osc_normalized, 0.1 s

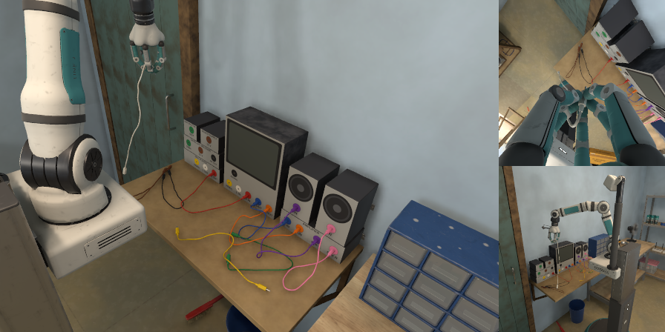R 485 347 507, 11 9 -99, -11 -99 -10, 6, tips 0 -12 145, 16 -5 144, 7 9 146, -5 8 144, -9 -2 144. Base. Camera -96 -623 853, 63 55 -55, 69 -72 7

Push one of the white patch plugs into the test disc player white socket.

[0.040, -0.071, 0.040, 0.010, -0.014, -0.001, 1.00, 0.000, -0.025, 0.019, 0.031, -0.006, 0.031, 0.019, 0.025, 0.031, -0.019, 0.025, 0.031, -0.031, -0.006, 0.031, 0.000, 0.000, 0.000]
